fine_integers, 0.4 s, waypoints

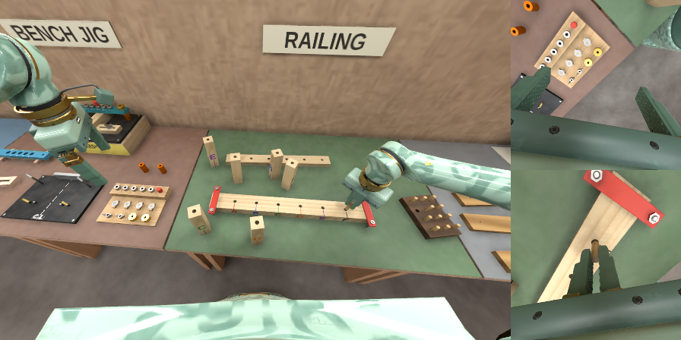R 390 -320 899, 0 0 -100, -77 -63 0, 10. L 406 352 1105, -1 0 -100, -92 -40 1, 110. Base. Head -1 52. Camera 126 -2 1417, 62 -1 -78, -2 -100 0
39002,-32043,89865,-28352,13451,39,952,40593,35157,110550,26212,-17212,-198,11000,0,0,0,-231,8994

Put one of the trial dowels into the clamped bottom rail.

38952,-31979,87662,-28425,13451,108,0,40640,35237,110504,26212,-17212,-195,11000,-1,1,0,-231,8994
